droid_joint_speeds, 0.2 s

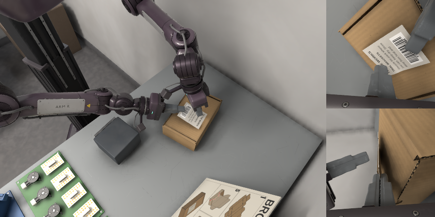R joints 16 19 -73 72 33 1 125, 519 41 87, 84 49 -22, -19 -11 -98, 0. L joints 27 5 -31 71 -34 -73 -72, 584 49 110, 31 -1 -95, -67 71 -23, 0. Torso joints 886. Base. Camera 679 -349 749, -28 46 -84, 87 50 -2

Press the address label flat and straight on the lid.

[0.00, 0.00, 0.00, 0.00, 0.00, 0.00, 0.00, 1.00, 0.08, 0.02, -0.23, -0.29, 0.17, 0.26, -0.03, 1.00, 0.000, 0.000, 0.000, 0.00]
